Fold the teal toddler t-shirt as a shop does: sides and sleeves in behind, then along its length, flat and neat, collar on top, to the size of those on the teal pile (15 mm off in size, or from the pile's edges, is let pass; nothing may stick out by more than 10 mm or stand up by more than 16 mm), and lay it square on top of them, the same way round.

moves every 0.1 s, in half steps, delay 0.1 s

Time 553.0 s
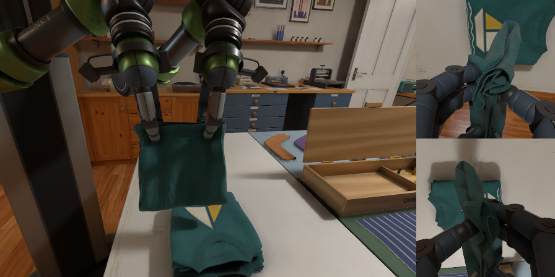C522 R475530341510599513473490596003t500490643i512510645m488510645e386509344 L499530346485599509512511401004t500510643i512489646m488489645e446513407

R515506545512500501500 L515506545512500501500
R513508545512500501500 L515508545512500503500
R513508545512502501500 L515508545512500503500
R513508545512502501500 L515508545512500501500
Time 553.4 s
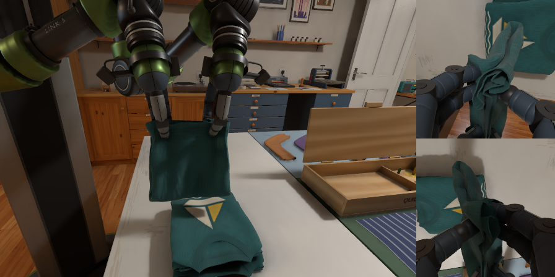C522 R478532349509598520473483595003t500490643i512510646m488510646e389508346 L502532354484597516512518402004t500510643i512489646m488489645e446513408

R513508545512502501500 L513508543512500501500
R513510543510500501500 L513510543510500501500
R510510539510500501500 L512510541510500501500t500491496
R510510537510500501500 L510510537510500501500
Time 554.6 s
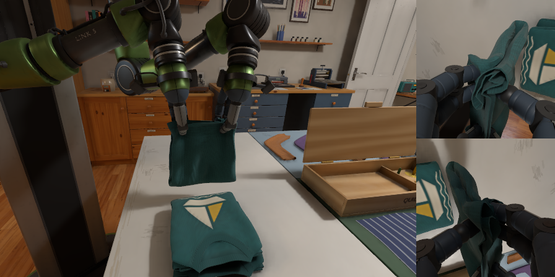C522 R484537367507594534475468592003t500490643i512510646m488510646e394505349 L508537372480593530511532406003t500509643i512488646m488489646e448513410

R496498500
hold
hold
hold
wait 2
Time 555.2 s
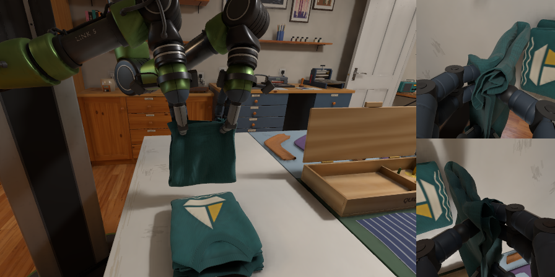C522 R484537367507593535475468591003t500490643i512510646m488510646e394505349 L508537372481593530512533406003t500509643i512488646m488489646e447513410

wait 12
R496504498502500500500 L496502498502498500500
R496510494504500502500 L496508496
R498514492 L498514494504500500500
R499516490504500502500 L500518492506500500500
R499518488506500500500 L499518488506500500500
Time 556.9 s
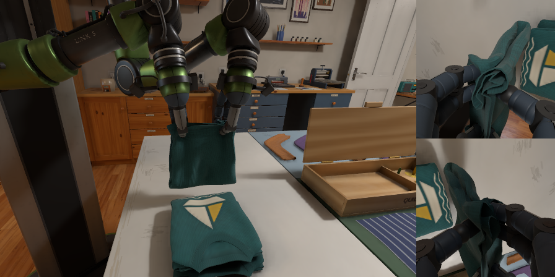C522 R484539367506593536475466591003t500490643i512510646m488510646e394505349 L508538372480593531512534407003t500509643i512488646m488489646e447513410

R499520486506500502500 L499518486506500500500
R499518482506500502500 L501518484506500500500
R501516480508500502500 L501516480506500502500
R501514476508500502500 L503514476508498502500
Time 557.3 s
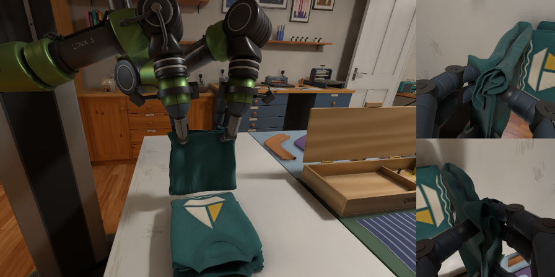C522 R484542364505592540476463590003t500490643i512510646m488510646e394505347 L509542369480592535512537408003t500509643i512488646m488489646e448513409

R502514472508502502500 L502512472508498502500
R502512470508502502500 L502512470508498500500
R504510466508502502500 L504510468508498500500
R504508466508502502500 L504508466508498500500
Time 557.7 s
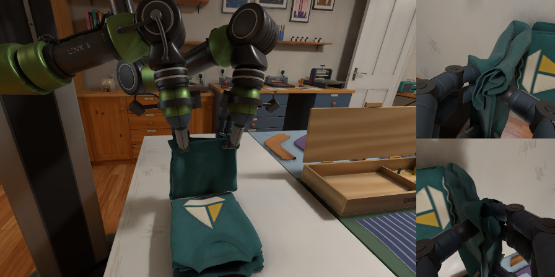C522 R485545360504590544477458588003t500490643i512510646m488510646e394505345 L510545365479590539513542410003t500509643i512488646m488489646e451512406

R504508464508502502500 L504508464508498502500
R504508464508502502500 L506508462508498500500
R504510464506502502500 L504510464506498500500
R502512464506502502500 L504510464506498500500
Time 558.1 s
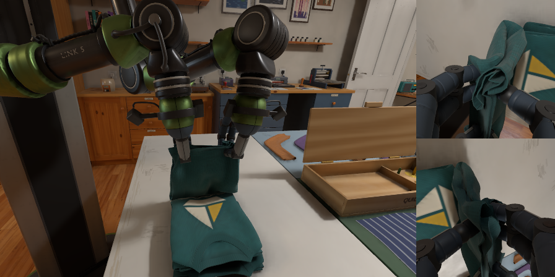C522 R487546354503587549478453586003t500490643i512510646m488510646e396505342 L511546359478587543513547413003t500509643i512488646m488489646e454510401

R502512466506502500500 L504512466506498502500
R502514466506502500500 L504512466
R504514468 L504514468504500500500
R502516468504502502500 L504514470504500500500
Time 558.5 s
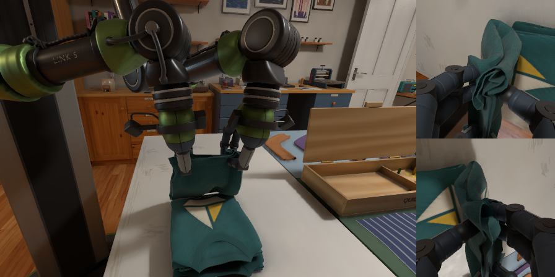C522 R488549348503585552479450584003t500490643i512510646m488510646e396504339 L512549353476585546514550415003t500509643i512488646m488489646e458508397

R502516472 L502516472
R500518472 L502518474502498500500
R500518474502500500500 L501518476502498500500
R501520478 L503518478
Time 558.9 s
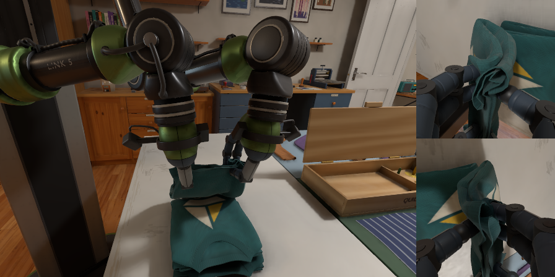C522 R489552342503584554481448583003t500490643i512510646m488510646e398503337 L513552347476584548514552416003t500509643i512488646m488489646e460506393

R501518478502500500500 L503518478502500500500
R501518480502502500500 L501518480
R501518482 L501518482502500500500
R499516484502500500500 L501516484
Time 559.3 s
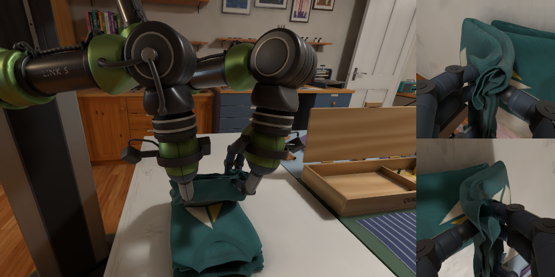C522 R490556338503584555481447582003t500490643i512510646m488510646e399503335 L514556344475583549514553417003t500509643i512488646m488489646e462505390

R499514486502500500500 L501516486
R499514486 L499514488
R499512488 L501510488
L500506492502500500500
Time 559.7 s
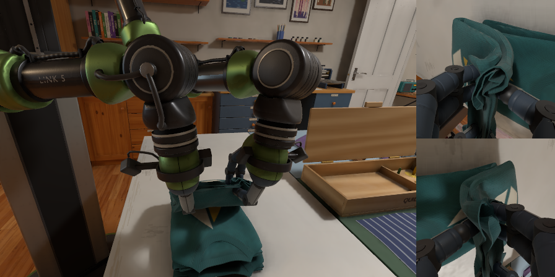C522 R490559336503583556481445582003t500490643i512510646m488510646e399502334 L514559341475583550514554417003t500509643i512488646m488489646e463504388

R498502496
hold
hold
hold
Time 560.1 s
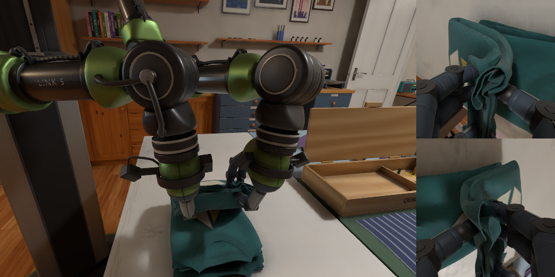C522 R490560335503583556481446582003t500490643i512510646m488510646e400502333 L515560340475583551514555418003t500509643i512488646m488489646e464503387

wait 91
R498502498 L498500498498500498500
R498504496 L498504494
R498508492 L497508490
R497510490 L499510488
R499514486 L499512488
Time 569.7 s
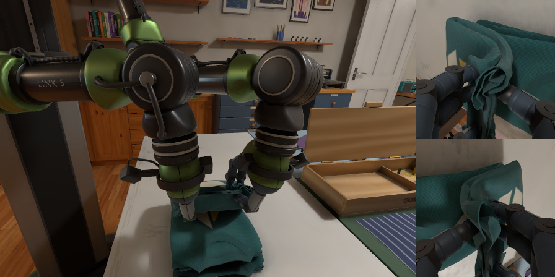C522 R490561334503583556481446582003t500490643i512510646m488510646e400502333 L515561339476583550515554417003t500509643i512488646m488489646e464503387

R501514486 L499514488
R501514484 L501514486
R499516486 L501514484
R501516484 L501516484
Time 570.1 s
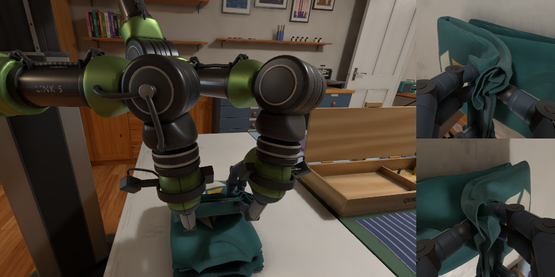C522 R491563332503583556481445582003t500490643i512510646m488510646e401501332 L515563337476583550515554417003t500509643i512488646m488489646e465502385

R499516484 L501516484
R501514484 L501516484
R499514484 L501514486
R499514486 L499514488
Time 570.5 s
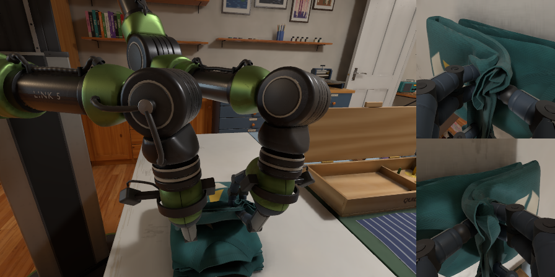C522 R491566329503583556481445582003t500490643i512510646m488510646e402500331 L516566334476583550515554417003t500509643i512488646m488489646e467500382

R499512488 L499510488
R499510490 L499508488
R500508492 L499508490
R500504494
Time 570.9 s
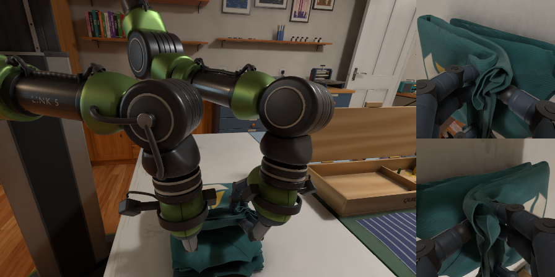C522 R492569327503583556481445582003t500490643i512510646m488510646e403499330 L516569331476583550515554417003t500509643i512488646m488489646e468498380

hold
hold
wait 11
L498496498498500500500t500493497i500508497m500507497
L500492496494500498500t500499500i500503499m500502499
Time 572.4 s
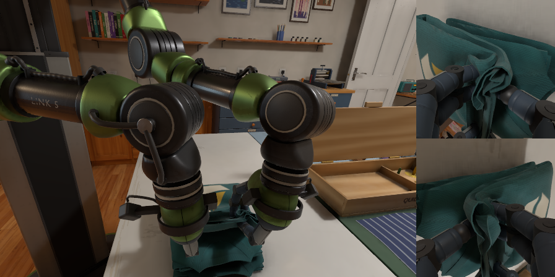C522 R492570326503583556481446582003t500490643i512510646m488510646e404499329 L516570331476583550515554417003t500509643i512488646m488489646e468497380

L500492498498502500500t500508502i500496501m500495501
L498494500506502500500t500509502i500494501m500494501
L496496502t500513502i500490501m500490501
L496496502t500508501i500494500m500495500
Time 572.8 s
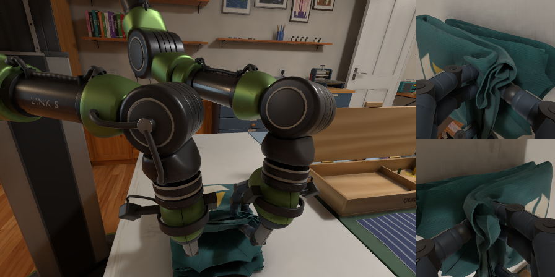C522 R492570326503583556481446582003t500490643i512510646m488510646e404499329 L517569330476584549514553417013t500515645i512485647m488485646e469497379

Lt500508500i500493500m500493500
L496496502t500503500i500497500m500497500
L496494504t500504500i500495500m500494500
L496494502500502498500t500503500i500496500
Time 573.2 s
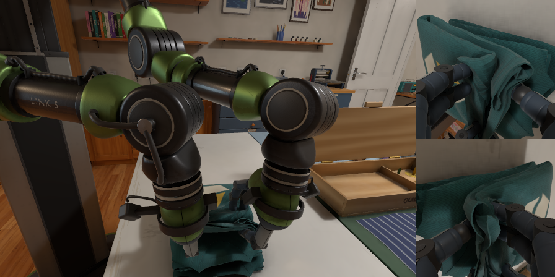C522 R492570326503583556481445582003t500490643i512510646m488510646e404499329 L516568330476583551514555418030t500525646i512477647m488478647e469497379

L498494502t500505500i500494500m500494500
Lt500503500i500496500m500497500
L498496502t500505500i500495500m500495500
L496496502496500498500t500503500
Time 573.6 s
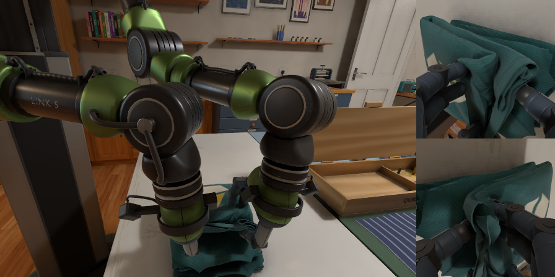C522 R492570326503583556481446582003t500490643i512510646m488510646e404499329 L516568331477583551514555418040t500529646i512472647m488472647e468498379

L496496502494500498500t500505500i500495500m500494500
L496498502492502496500t500503500m500497500
L498498502490502497500t500506500i500494500m500494500
L498498500490502497500t500503500i500496500m500497500
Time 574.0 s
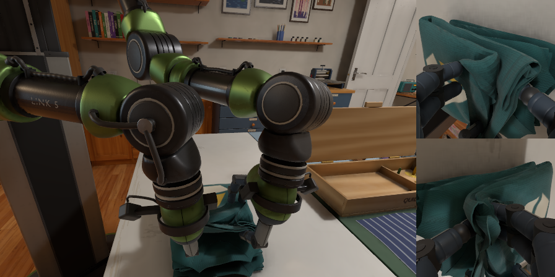C522 R492570326503583556481446582003t500490643i512510646m488510646e404499329 L516568331478584549514552416049t500534646i512467647m488467647e467499381

L498498500490500499500t500506500i500494500m500494500
L496498500490500499500t500503500i500497500m500496500
L498498500488500497500t500506500i500494500m500494500
L498498502488500497500t500504500i500496500m500496500
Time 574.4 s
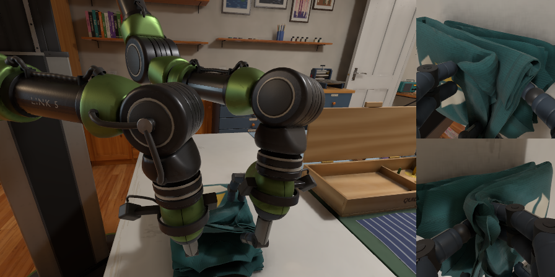C522 R492570326503583556481446582003t500490643i512510646m488510646e404499329 L516568331480588544514547413060t500539646i512462647m488462647e465501384

L498500500490500497500t500506500i500494500m500494500
L498498500490502497500t500504500m500496500
L498500500490502499500t500505500i500494500m500494500
L498500500488502499500t500504500m500496500
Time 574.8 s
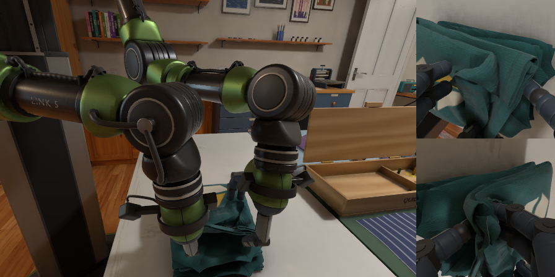C522 R492570326503583556481446582003t500490643i512510646m488510646e404499329 L516568330482591538515540410071t500545646i512456647m488456647e463503387

L498500498488500497500t500505500i500495500m500495500
L498502498488500497500t500504500i500496500m500496500
L498502498490500497500t500505500i500495500m500495500
L498500498490500497500t500504500i500496500m500496500
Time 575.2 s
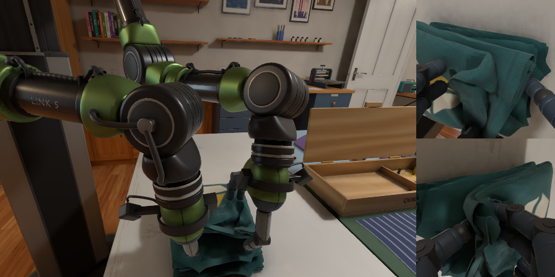C522 R492570326503583556481446582003t500490643i512510646m488510646e404499329 L516568330484594531515534407082t500550646i512451647m488451647e461505390

L498500498490500497500t500505500i500495500m500495500
L496502498490502499500t500505500i500495500m500495500
L498502498490502499500t500505500i500495500m500494500
L498502498490500497500t500505500i500495500m500495500
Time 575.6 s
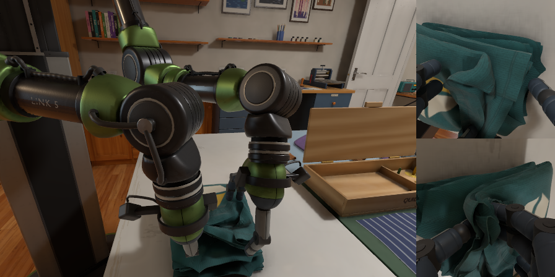C522 R492570326503583556481446582003t500490643i512510646m488510646e404499329 L516569330485596525515528405093t500556646i512446647m488446647e459506392

L498502498490500497500t500505500i500495500m500495500
L498502498490500497500t500505500i500495500m500495500
L498502496490502499500t500505499i500495499m500495499
L498502496490500499500t500505499i500495499m500495499
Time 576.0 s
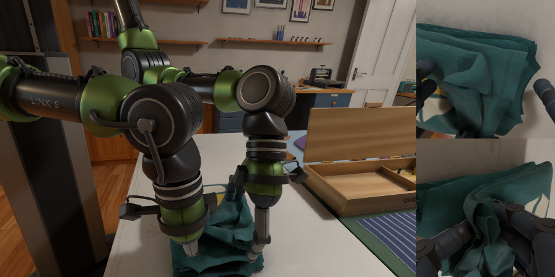C522 R492570326503583556481446582003t500490643i512510646m488510646e404499329 L517569329487597520515521403105t500561646i512440647m488440647e458507394

L498502496490500499500t500504500i500495500m500496500
L498502496490500497500t500504500i500496500m500496500
L498502498490500497500t500504500i500496500m500496500
L498502496492500496500t500504500i500497500m500496500
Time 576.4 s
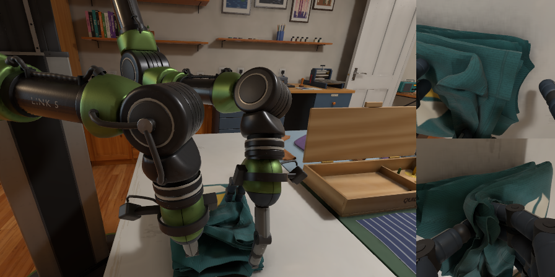C522 R492570326503583556481446582003t500490643i512510646m488510646e404499329 L517570328488598514515515402116t500567645i512434647m488434646e457508396

L500502496492500498500t500504500i500496500m500496500
L500504496492502498500t500503500i500497500m500497500
L500504496492502498500t500504500i500496500m500496500
L498504496492500496500i500497500
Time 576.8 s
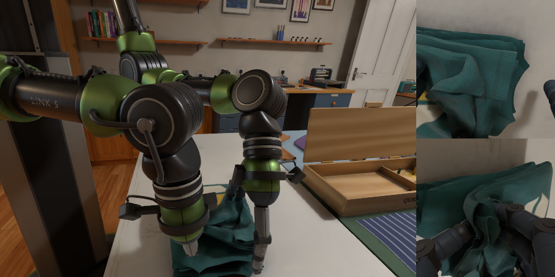C522 R492570326503583556481446582003t500490643i512510646m488510646e404499329 L517571327489599509515510402126t500572645i512429647m488429646e456509397

hold
hold
hold
hold
